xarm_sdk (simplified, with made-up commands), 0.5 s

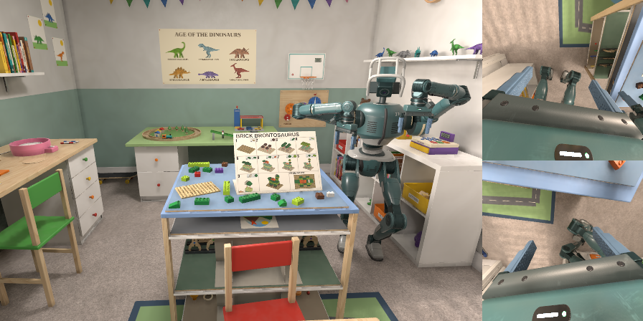R 348 -246 178, 0 -1 -100, -82 -57 0, 110. L 471 42 294, 0 0 -100, 0 -100 0, 110. Base. Camera 1971 -512 584, -93 -18 -31, -19 98 0
right.set_servo_cartesian([347.7, -246.1, 178.3, 179.7, -0.7, -55.5])
right.set_gripper_position(850)
left.set_servo_cartesian([471.4, 41.6, 294.5, -180.0, 0.1, 0.1])
left.set_gripper_position(850)
base.move(0.0, 0.0, 0.0)

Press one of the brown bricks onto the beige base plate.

right.set_servo_cartesian([347.8, -246.1, 178.2, 179.6, -0.7, -55.5])
left.set_servo_cartesian([471.5, 41.7, 294.3, -180.0, 0.0, 0.1])
base.move(121.0, 61.6, -18.7)
